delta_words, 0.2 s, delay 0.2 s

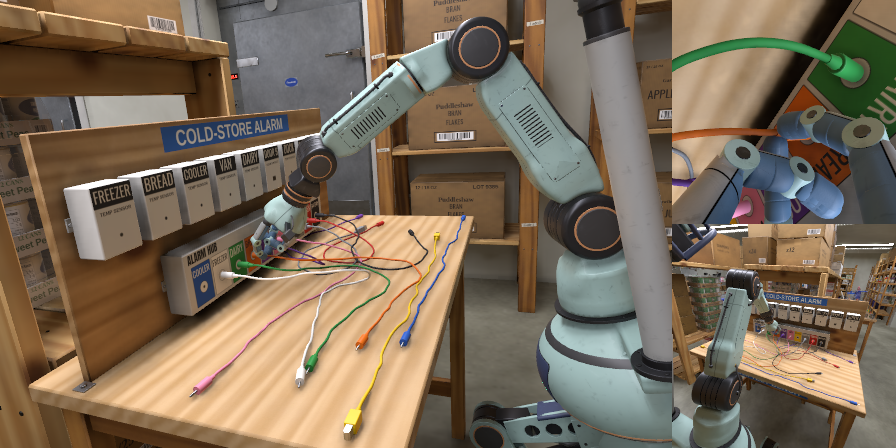R -183 302 926, -54 82 20, -77 -58 28, 14, tips 0 27 100, 9 -2 140, -10 -2 140. Base. Camera 371, -2 26 97, 100 8 0

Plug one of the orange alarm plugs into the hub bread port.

R right 5 down 2 near 1 tipaway 0 close 3t500500501i497498497m503498497
